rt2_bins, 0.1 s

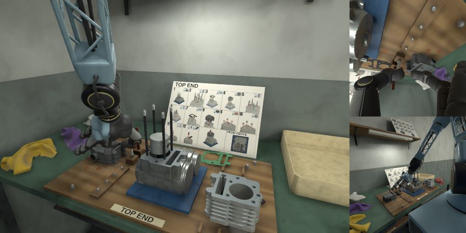R 567 44 119, 43 34 -84, -54 84 7, 13, tips 0 -20 158, 30 122 159, 0 17 160, -30 122 159. Base. Camera 139 -407 442, 82 45 -35, 48 -88 -1

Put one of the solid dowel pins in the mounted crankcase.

0 128 128 118 128 128 128 232 128 128 128 128 128 128 128 128 128 128 128 128 128 128 128
